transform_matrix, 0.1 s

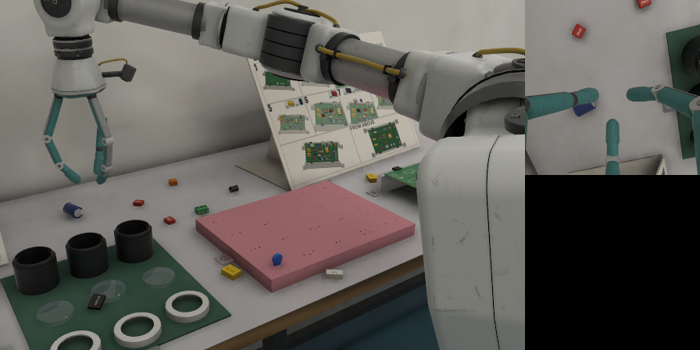R 746 -191 93, 0 0 -100, -35 94 0, 36, tips 0 -24 199, 21 12 199, -21 12 200. Base. Camera 47 425 457, 46 -80 -38, -87 -50 0
matrix: -0.936 -0.352 -0.004 0.746 -0.352 0.936 -0.004 -0.191 0.005 -0.002 -1.000 0.093; gripper: 0.036; thumb: 0.000 -0.024 0.199; index: 0.021 0.012 0.199; middle: -0.021 0.012 0.200
base: 0.000 0.000 0.000

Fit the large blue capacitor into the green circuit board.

matrix: -0.936 -0.352 0.004 0.774 -0.352 0.936 0.001 -0.189 -0.004 0.000 -1.000 0.053; gripper: 0.035; thumb: 0.000 -0.024 0.200
